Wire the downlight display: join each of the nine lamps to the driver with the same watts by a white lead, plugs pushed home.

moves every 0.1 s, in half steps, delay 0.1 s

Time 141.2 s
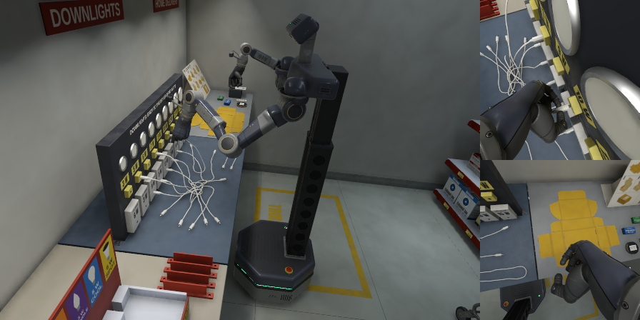C531 R508643696522582447435553555010t517529606i518565608m506543575r490541566l479539559e587614719 L433675580464577552509447585001t517465606i519443608m507455562r490457556l478458551e504654527

L494498502t504476484i506523481l501500500
L494494502t504475483i506524480
L490492500
L488490500
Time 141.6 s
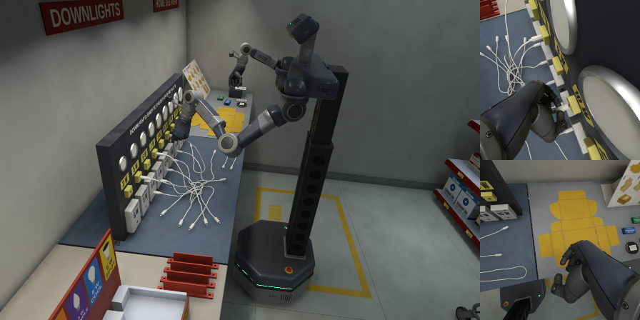C531 R508643696522582447435553555010t517529606i518565608m506543575r490541566l479539559e587614719 L433675581464577552509448585000t518464606i518443608m507455562r490456556l478458551e503653528

L486492500
L484492498
L482490500
L478490504
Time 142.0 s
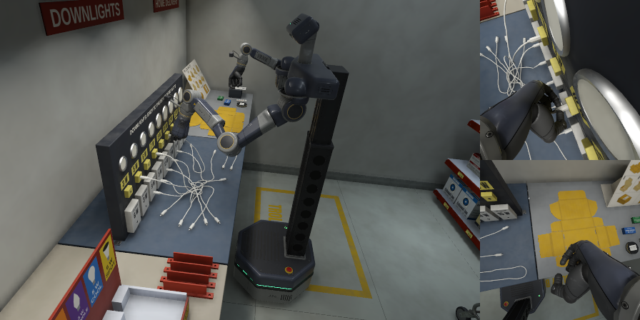C531 R508643696522582447435553555010t517529606i518565608m506543575r490541566l479539559e587614719 L432674581464578552508448585000t516464605i518443608m507455562r490456556l478458551e503652529

L480488506
hold
L486490502e494488496
L490490502
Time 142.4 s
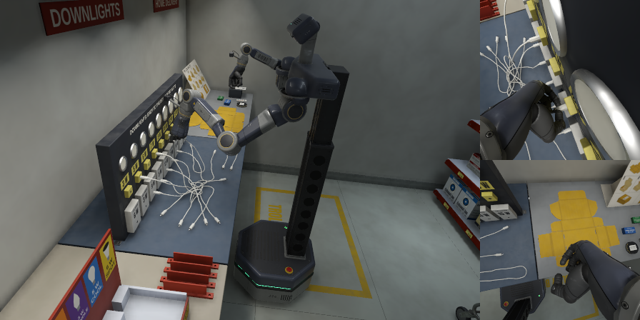C531 R508643696522582447435553555010t517529606i518565608m506543575r490541566l479539559e587614719 L431674581464578552508448585000t515463605i518442608m507455562r490456556l478458551e502652529

hold
hold
hold
L494494500t503487492i503515491
L498496500t500500499i500501500
